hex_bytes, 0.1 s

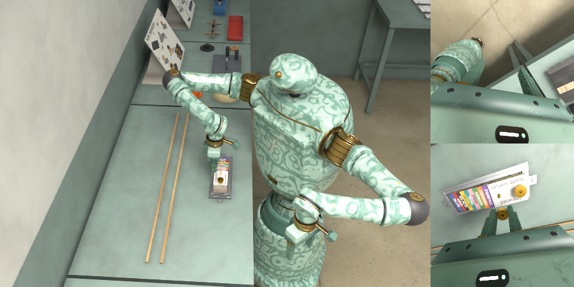R 8 1154 1259, -1 100 0, -10 0 -100, 23. L 270 1089 814, 0 100 0, -80 0 -60, 73. Base. Camera 1251, 1 64 77, 100 -1 0

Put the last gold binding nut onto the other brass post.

8057F9804800800800FF0800800800800800800553800800800
